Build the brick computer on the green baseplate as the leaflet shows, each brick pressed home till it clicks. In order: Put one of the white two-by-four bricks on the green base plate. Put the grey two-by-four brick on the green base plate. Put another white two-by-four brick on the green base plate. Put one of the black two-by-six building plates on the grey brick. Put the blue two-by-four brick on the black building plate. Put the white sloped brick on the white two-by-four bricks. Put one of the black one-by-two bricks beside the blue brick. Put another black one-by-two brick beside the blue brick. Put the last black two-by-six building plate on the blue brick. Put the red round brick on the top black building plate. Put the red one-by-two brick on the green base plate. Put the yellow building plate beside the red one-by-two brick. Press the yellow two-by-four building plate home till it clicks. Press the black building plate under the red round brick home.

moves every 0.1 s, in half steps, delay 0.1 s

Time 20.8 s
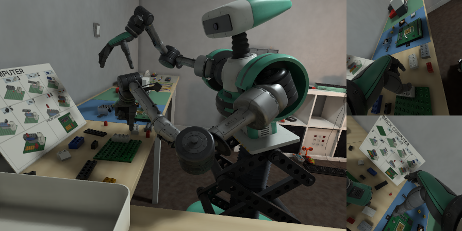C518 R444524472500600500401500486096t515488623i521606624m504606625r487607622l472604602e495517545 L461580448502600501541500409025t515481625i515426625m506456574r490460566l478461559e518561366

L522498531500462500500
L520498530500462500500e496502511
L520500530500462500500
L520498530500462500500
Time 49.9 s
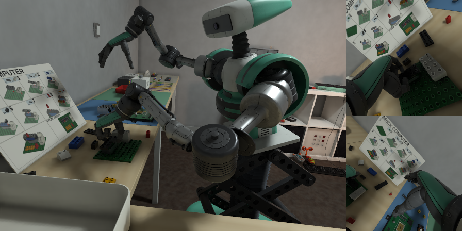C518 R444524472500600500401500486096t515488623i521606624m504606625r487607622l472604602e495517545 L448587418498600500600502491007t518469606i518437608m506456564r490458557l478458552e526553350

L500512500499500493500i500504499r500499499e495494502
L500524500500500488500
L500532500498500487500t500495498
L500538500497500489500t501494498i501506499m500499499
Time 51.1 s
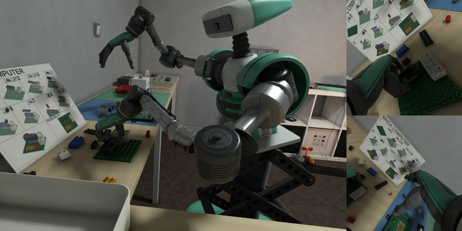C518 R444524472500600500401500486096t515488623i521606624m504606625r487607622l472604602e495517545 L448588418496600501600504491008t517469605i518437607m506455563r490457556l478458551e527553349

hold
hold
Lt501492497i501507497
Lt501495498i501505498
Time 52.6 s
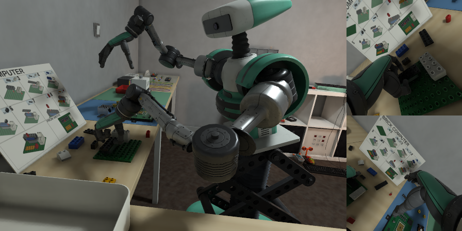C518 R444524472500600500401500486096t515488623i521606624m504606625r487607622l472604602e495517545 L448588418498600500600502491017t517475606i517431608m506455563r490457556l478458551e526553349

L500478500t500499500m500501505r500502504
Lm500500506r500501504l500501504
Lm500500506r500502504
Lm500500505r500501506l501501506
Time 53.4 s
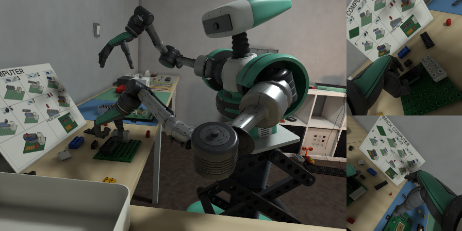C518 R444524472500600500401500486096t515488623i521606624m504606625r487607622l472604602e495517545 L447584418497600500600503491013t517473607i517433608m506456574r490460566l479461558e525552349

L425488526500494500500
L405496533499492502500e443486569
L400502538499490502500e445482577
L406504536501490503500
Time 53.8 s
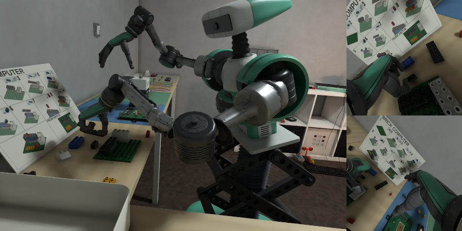C518 R444524472500600500401500486096t515488623i521606624m504606625r487607622l472604602e495517545 L430582423498600500600502496012t517472606i517433608m506456574r490460566l479461559e516550360

L431516528500494504500
L460528514500496504500
L482520504
L495508502
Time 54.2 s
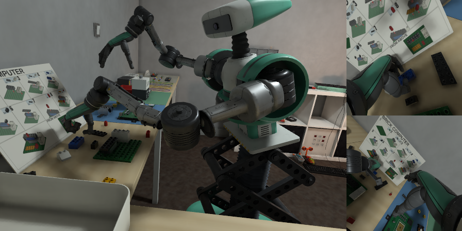C518 R444524472500600500401500486096t515488623i521606624m504606625r487607622l472604602e495517545 L417586428496600500600504500012t517472606i517433608m506456574r490460566l479461559e509548373

hold
hold
L497500489500498500500i500501500
L493504480500496500500t500499500i500503499
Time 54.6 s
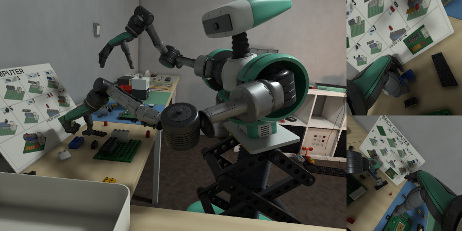C518 R444524472500600500401500486096t515488623i521606624m504606625r487607622l472604602e495517545 L417586428496600500600504501012t517472606i517433608m506456574r490460566l479461559e508549374

L492510482i500501500
L495518488500498500500t501500500
L498520495
L501520498
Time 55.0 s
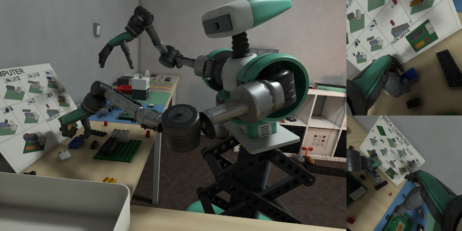C518 R444524472500600500401500486096t515488623i521606624m504606625r487607622l472604602e495517545 L416589424496600500600504503011t517471606i517435608m506456574r490460566l479461559e509549373

hold
L502504501
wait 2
Lt500496500i501505500
hold
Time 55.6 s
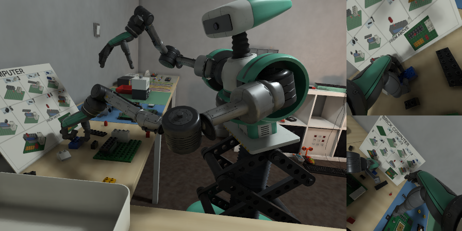C518 R444524472500600500401500486096t515488623i521606624m504606625r487607622l472604602e495517545 L416591424496600500600504503011t518472606i517435608m506456574r490460566l479461559e509550373

Li501505500
L500502500t500500499i500501499
Lt500497498i500504497m500500498r500499498l500500499
Lt501493497i501507496m500500497r500500497l501500497
L503488499t501492497i501508496m500500497
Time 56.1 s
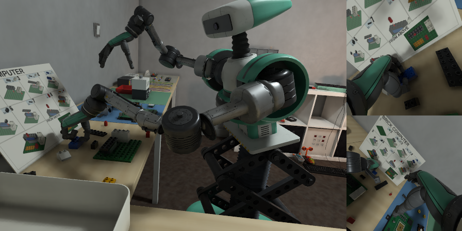C518 R444524472500600500401500486096t515488623i521606624m504606625r487607622l472604602e495517545 L416591424496600500600504503008t517470606i518438607m506456574r490460566l479461559e509550373

L505464498t501491497i502509496m500500497r500500497l501499497
L519442495500504500500i502510496m500500497r500500497l501499498
L546432487500506500500m500500497l500500498e512478454
L575444481500508500500t501490496m500500497r500500497l500500498
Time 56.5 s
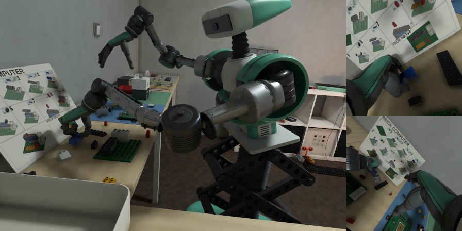C518 R444524472500600500401500486096t515488623i521606624m504606625r487607622l472604602e495517545 L417585424496600500600504502007t517469606i518438608m506456569r490460562l479460555e510549371

L593468477500508500500
L599488476500508500500m500500497r500499497l500499498
L596498476499506497500
L580508481499506497500t501490495m500500497r500499498l500499498
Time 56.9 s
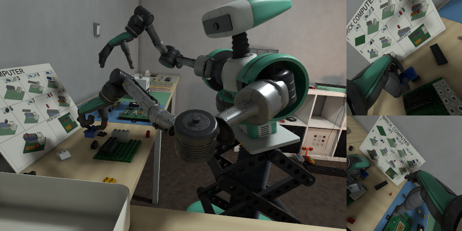C518 R444524472500600500401500486096t515488623i521606624m504606625r487607622l472604602e495517545 L435577420495600500600505496007t517469607i518438608m506456566r490460559l479460553e518548357

L554520487e531504465
L529522493
Lt500492496i501508496m500499499r500499499l500499499
hold
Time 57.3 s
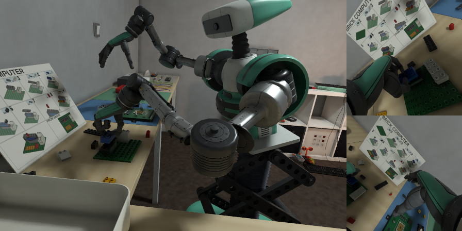C518 R444524472500600500401500486096t515488623i521606624m504606625r487607622l472604602e495517545 L448580417495600500600505494007t518469607i518438608m506456563r490459557l478459551e525550349

L500500500r499499499
Lt501491496i502509496r499499499
L500502500501502498500
L499504502501504494500
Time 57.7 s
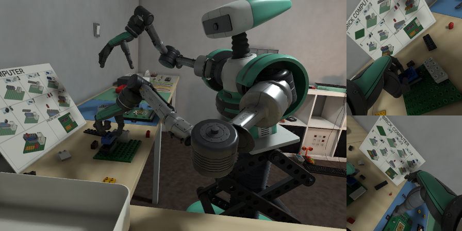C518 R444524472500600500401500486096t515488623i521606624m504606625r487607622l472604602e495517545 L448580417496600500600504493007t517469607i518438608m506455563r490458556l478458551e525550349

L501504503501504494500
L501504503500504496500
L500506500t500493497i501507497r500499500
L500506500t500495498i500505498
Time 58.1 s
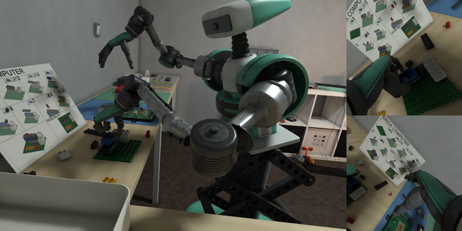C518 R444524472500600500401500486096t515488623i521606624m504606625r487607622l472604602e495517545 L448581418500600501600500491007t518469607i518438608m506455563r490458556l478458550e524550349

L500504500l500500501
Lm500500501
Lt500495497
hold
hold
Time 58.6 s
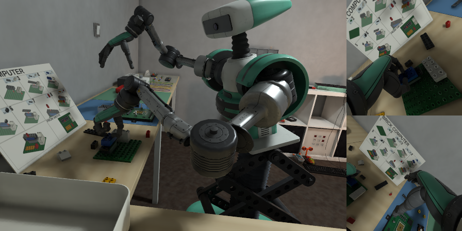C518 R444524472500600500401500486096t515488623i521606624m504606625r487607622l472604602e495517545 L448582418500600501600500491007t517469607i518438608m506455563r490457556l478458551e524550350

L500512500498500495500t500494497i501506497m500500499l501500500
L500522500500500488500
L500530500498500487500t500493497i501507497
L500538500497500489500t500492497i501508498
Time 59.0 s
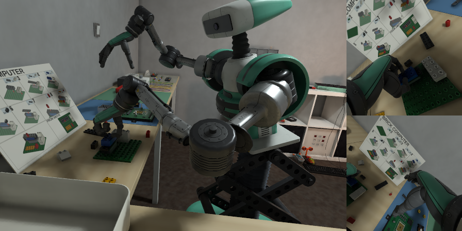C518 R444524472500600500401500486096t515488623i521606624m504606625r487607622l472604602e495517545 L448582418503600501600497491008t517469606i518437607m506455563r490457556l478458551e524550350

L500536500499500497500t501492497i502510497
L503534499501500507500t501491497i502511497
L503534499500500512500t501490497
L502530501500500509500
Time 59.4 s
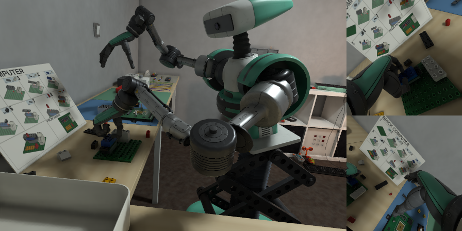C518 R445524472500600500401500486096t515488623i521606624m504606625r487607622l472604602e495517545 L448583418502600501600499491008t518469605i518437606m506455563r490457556l478458551e524551350

L500514500
L500500500498502495500
L499498502499502493500
hold
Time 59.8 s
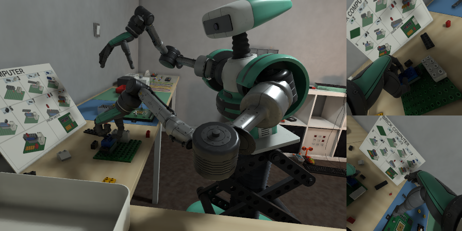C518 R444524472500600500401500486096t515488623i521606624m504606625r487607622l472604602e495517545 L448583418498600501600502490008t518469606i518437608m506455563r490457556l478458551e525551349

L502500501498500499500
hold
hold
Lt500492496i501508496
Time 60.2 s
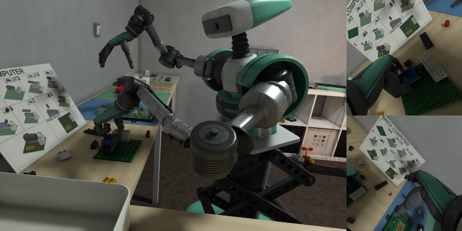C518 R444524472500600500401500486096t515488623i521606624m504606625r487607622l472604602e495517545 L448583418500600501600500490008t518469607i518438608m506455563r490457556l478458551e525551350

Lt500497499i500503499
Lt500501500i500499500
Lt500502500i500498500
Lt500503500i500497500
Lt500503500i500497500
Lt500503500i500496500
Li500496500
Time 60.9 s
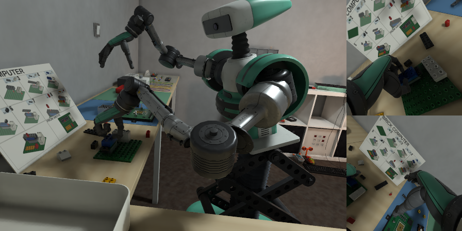C518 R444524472500600500401500486096t515488623i521606624m504606625r487607622l472604602e495517545 L448583418500600501600500490011t517472607i518436608m506455563r490457556l478458551e525551350

hold
L500494500i499498501
L500488500i500500501
L500480500m500501503r500502502l500501502
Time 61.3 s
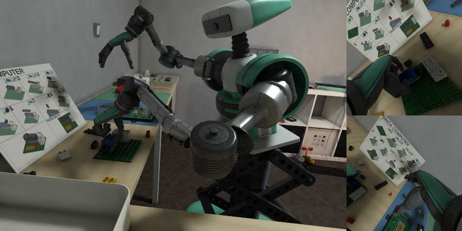C518 R444524472500600500401500486096t515488623i521606624m504606625r487607622l472604602e495517545 L448583418500600501600500490015t517474607i518432608m506455563r490457556l478458551e525551350

L500480500t500499500i500501500m500501506r500501503
L500486500r500502507l501502506
Lm500500506r500500504l500501503
Li500500499m500500506r500501503
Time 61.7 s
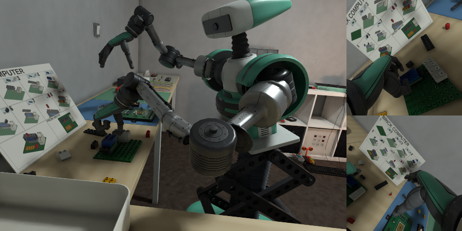C518 R444524472500600500401500486096t515488623i521606624m504606625r487607622l472604602e495517545 L448579418500600501600500490014t517473607i518433608m506456568r490458560l478459554e524550350

Lr500500502l500500502
L501496498t500498500i500502500m500500503r500501504l501501504
L502472497t500498499i500503499m500500501r500501503l501501503e498484496
L502446488t500499500i500501500m500500501e495472493
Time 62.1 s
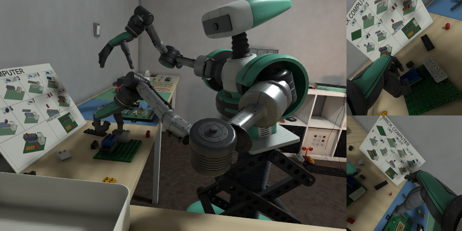C518 R444524472500600500401500486096t515488623i521606624m504606625r487607622l472604602e495517545 L448579418500600501600500490013t518473607i518433608m506456574r490459564l478460558e524550350

L507426467r500500501e504466481
L511424444e518466469
L515436421
L519460405498500499500
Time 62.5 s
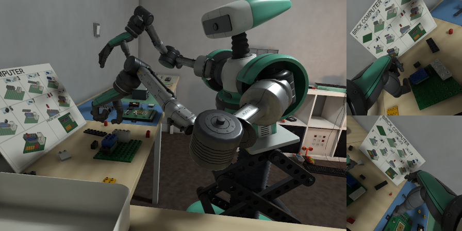C518 R444524472500600500401500486096t515488623i521606624m504606625r487607622l472604602e495517545 L449565411500600501600500490011t518472607i518434608m506457574r490460566l479461559e525543346

L521480395
L520492392
L521498395
L519500402
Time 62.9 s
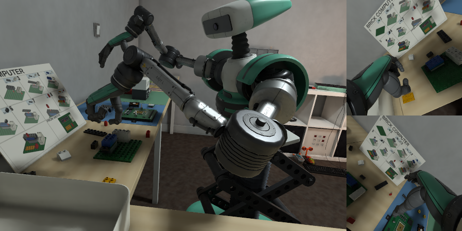C518 R444524472500600500401500486096t515488623i521606624m504606625r487607622l472604602e495517545 L454559389500600500600500491011t517472607i518434608m506457574r490460566l479461559e539540335

L515500421e557480473
L511500444e539482483
L505500471
hold
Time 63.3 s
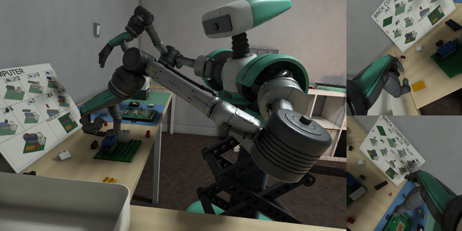C518 R444524472500600500401500486096t515488623i521606624m504606625r487607622l472604602e495517545 L458559372500600500600500491011t517472607i518434608m506457574r490460566l479461559e552536329

L501500498
hold
hold
Ri499500500m500493500r500499500
Ri497500500m500467494r500480501l501492504
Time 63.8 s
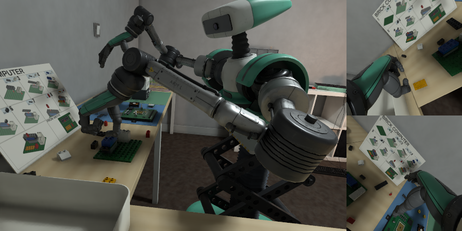C518 R444524472500600500401500486096t515488623i521606624m504606625r487607622l472604602e495517545 L458559371500600500600500491011t517472607i518434608m506457574r490460566l479461559e553536329

Ri495500500m501445473r501448487l503463506
Ri495500500m502449457r502437457l507439486
Rm502472461r502458447l506446460
Rm501491478r502486461l505473456
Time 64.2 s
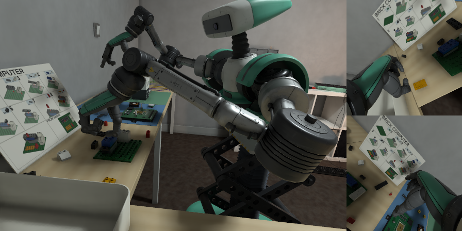C518 R444524472500600500401500486075t515488623i516605624m505552600r488554607l474565607e495517545 L458559371500600500600500491011t517472607i518434608m506457574r490460566l479461559e553536329

Rm500497491r501499487l501496474
Rm500500494r500500498l500500491
Rr500500498
Rr500500498l500500498
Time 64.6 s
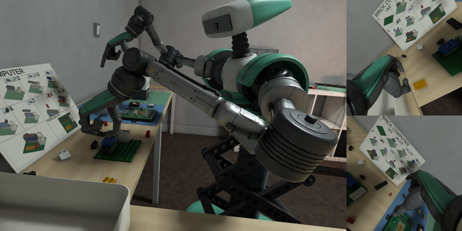C518 R444524472500600500401500486071t515488623i515605624m506543576r490540570l479539564e495517545 L458559371500600500600500491011t517472607i518434608m506457574r490460566l479461559e552536329

Rr500500498l500500498
Rr500500498
Rl500500498
hold
R501500498498500499500
R501504494497498498500l500501499
R503508483493494496500
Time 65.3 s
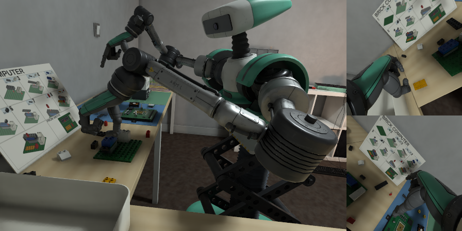C518 R444524472500600500401500486072t515488623i515605624m506544574r490540566l478538560e495517545 L458559371500600500600500491011t517472607i518434608m506457574r490460566l479461559e552536329

R505514471490490494500
R509520459484488491500 L500500500
R512526447479484488500e496516495
R519528435472482484500e496516495
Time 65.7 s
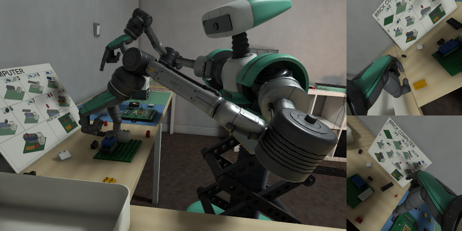C518 R445527466505600493402503479072t515488623i515605624m506544574r490540566l478539559e494519544 L458559371500600500600500491011t517472607i518434608m506457574r490460566l479461559e552536329

R524528426467482481500e496522495
R530528418463480477500e493528492
R536522412456480473500e494532490
R541516408449482469500e494536490
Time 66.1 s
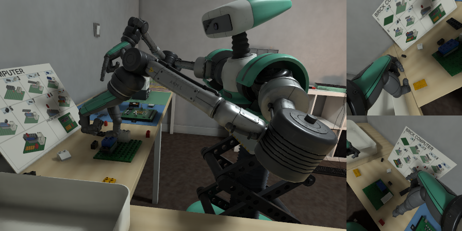C518 R450533449521594472407510464072t515488623i515605624m506544574r490540566l478539559e493524542 L458559371500600500600500491011t517472607i518434608m506457574r490460566l479461559e552536329

R544504406445486464500e495538488
R543494407440490459500e496544486
R538478413434494454500e498546487
R527470424431500447500e501550487
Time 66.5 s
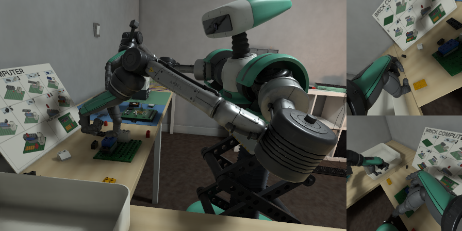C518 R460533428547568444416516449072t515488623i515605624m506544574r490540566l478539559e492531539 L458559371500600500600500491011t517472607i518434608m506457574r490460566l479461559e552536329

R510462434430508442500e503554486
R491454447428516436500e506554485
R466458462430522428500e507556483
R436466475433528416500e506554478
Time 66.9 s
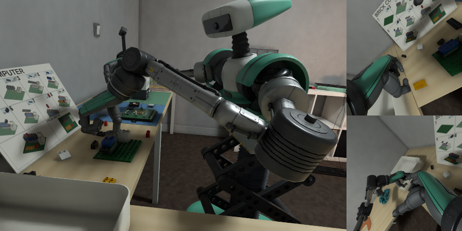C518 R464523413561510421421523442072t515488623i515605624m506544574r490540566l478539559e492542536 L458559371500600500600500491011t517472607i518434608m506457574r490460566l479461559e553536329

R407478482437532400500e502544471
R390494483445530386500e496528463
R385508480454522379500e488508456
R387522477457516377500
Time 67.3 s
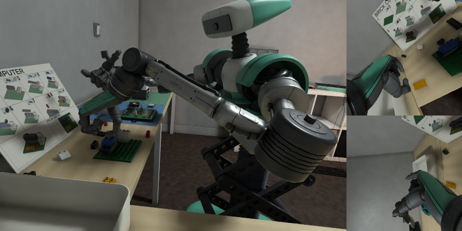C518 R445516408524441423435550442072t515488623i515605624m506544574r490540566l478539559e492551530 L458559371500600500600500491011t517472607i518434608m506457574r490460566l479461559e552536329

R393536474461514379500
R400552473462514380500
R410566476462516380500
R424574480462518382500e485470450
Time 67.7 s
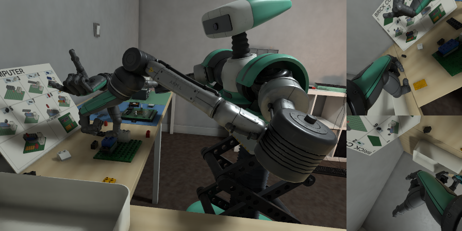C518 R419523404455431444484568429072t515488623i515605624m506544574r490540566l478539559e488548519 L458559371500600500600500491011t517472607i518434608m506457574r490460566l479461559e552536329

R441578483461520386500e488470452
R456580484462522389500e490466453
R467576488464526394500e491462456
R483572490464530401500e492462457
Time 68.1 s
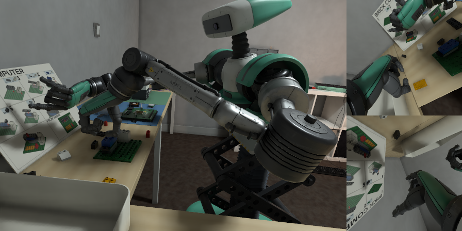C518 R403541401408479468522541411072t515488623i515605624m506544574r490540566l478539559e486541509 L458559371500600500600500491011t517472607i518434608m506457574r490460566l479461559e552536329

R494564490466532407500e496464459
R505552491469534413500e498466460
R512544495470536419500e500468463
R515534497473538422500e502470464
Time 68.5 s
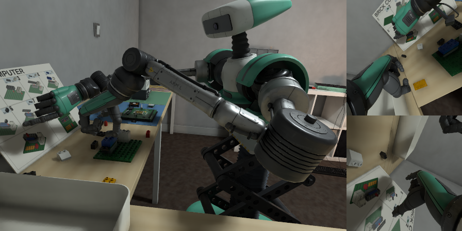C518 R401558399409540487515503401072t515488623i515605624m506544574r490540566l478539559e485534500 L458559371500600500600500491011t517472607i518434608m506457574r490460566l479461559e552536329

R515524502475540426500e504472465
R517518507478544430500e504476468
R518508513481544432500e506476469
R521500516485540437500e507480472
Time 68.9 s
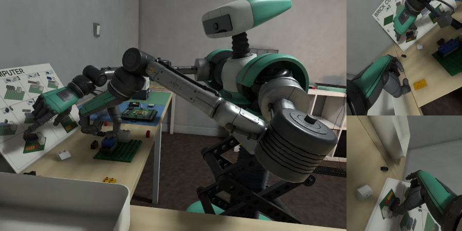C518 R406566400442581499481485403072t515488623i515605624m506544574r490540566l478539559e486528492 L458559371500600500600500491011t517472607i518434608m506457574r490460566l479461559e552536329

R524496514489534446500e505484475
R524496511493530455500
R522494510496524463500
R521492507496518470500
